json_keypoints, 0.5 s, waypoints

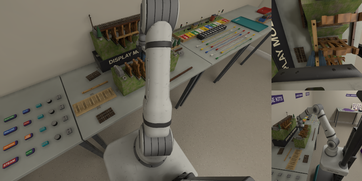R 578 -240 136, 0 0 -100, -99 -11 0, 11. Base. Head -27 53. Camera -11 116 676, 53 -27 -80, -45 -89 0
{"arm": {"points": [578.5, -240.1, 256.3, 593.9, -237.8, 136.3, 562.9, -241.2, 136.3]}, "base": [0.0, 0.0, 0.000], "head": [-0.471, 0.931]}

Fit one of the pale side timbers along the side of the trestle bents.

{"arm": {"points": [578.2, -239.9, 242.8, 592.2, -238.2, 122.9, 564.9, -241.2, 122.8]}}
